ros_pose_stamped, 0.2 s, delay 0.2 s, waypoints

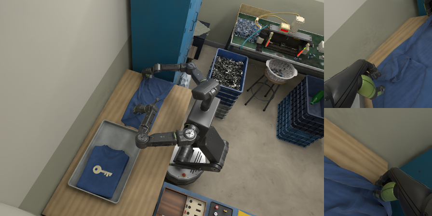R 649 -318 836, 6 0 -100, 100 0 6, 0, tips 14 37 126, 21 52 126, 1 52 128, -13 47 121, -28 49 109. L 493 77 896, 11 0 -99, -99 6 -11, 26, tips 15 -26 124, 21 -68 125, 4 -67 126, -13 -68 121, -28 -70 109. Base. Camera 50 928 2490, 16 -52 -84, -90 -42 9
right_pose: {position: {x: 0.6493, y: -0.3182, z: 0.8356}, orientation: {x: 0.708, y: 0.706, z: 0.019, w: 0.021}}
right_gripper: {position: 0.0003}
right_thumb: {thumb_x: 0.0144, thumb_y: 0.0367, thumb_z: 0.1256}
right_index: {index_x: 0.0212, index_y: 0.0523, index_z: 0.1258}
right_middle: {middle_x: 0.0015, middle_y: 0.0516, middle_z: 0.1277}
right_ring: {ring_x: -0.0129, ring_y: 0.0471, ring_z: 0.1212}
right_little: {little_x: -0.0276, little_y: 0.0492, little_z: 0.1094}
left_pose: {position: {x: 0.4927, y: 0.0765, z: 0.8965}, orientation: {x: -0.684, y: 0.727, z: -0.040, w: 0.040}}
left_gripper: {position: 0.0262}
left_thumb: {thumb_x: 0.0149, thumb_y: -0.0262, thumb_z: 0.1241}
left_index: {index_x: 0.0210, index_y: -0.0676, index_z: 0.1251}
left_middle: {middle_x: 0.0044, middle_y: -0.0672, middle_z: 0.1255}
left_ring: {ring_x: -0.0129, ring_y: -0.0678, ring_z: 0.1213}
left_little: {little_x: -0.0276, little_y: -0.0698, little_z: 0.1091}
base: {forward: 0.0000, left: 0.0000, turn_left: 0.000}

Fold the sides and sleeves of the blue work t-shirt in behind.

right_pose: {position: {x: 0.6496, y: -0.3188, z: 0.8349}, orientation: {x: 0.708, y: 0.706, z: 0.019, w: 0.020}}
right_gripper: {position: 0.0000}
right_thumb: {thumb_x: 0.0199, thumb_y: 0.0759, thumb_z: 0.1059}
right_index: {index_x: 0.0192, index_y: 0.0325, index_z: 0.1162}
right_middle: {middle_x: 0.0056, middle_y: 0.0372, middle_z: 0.1192}
right_ring: {ring_x: -0.0128, ring_y: 0.0473, ring_z: 0.1216}
right_little: {little_x: -0.0277, little_y: 0.0505, little_z: 0.1094}
left_pose: {position: {x: 0.4935, y: 0.0784, z: 0.9004}, orientation: {x: -0.682, y: 0.730, z: -0.036, w: 0.032}}
left_thumb: {thumb_x: 0.0147, thumb_y: -0.0255, thumb_z: 0.1240}
left_index: {index_x: 0.0211, index_y: -0.0685, index_z: 0.1249}
left_middle: {middle_x: 0.0044, middle_y: -0.0671, middle_z: 0.1254}
left_little: {little_x: -0.0274, little_y: -0.0695, little_z: 0.1091}
base: {forward: 0.0001, left: 0.0000, turn_left: 0.000}
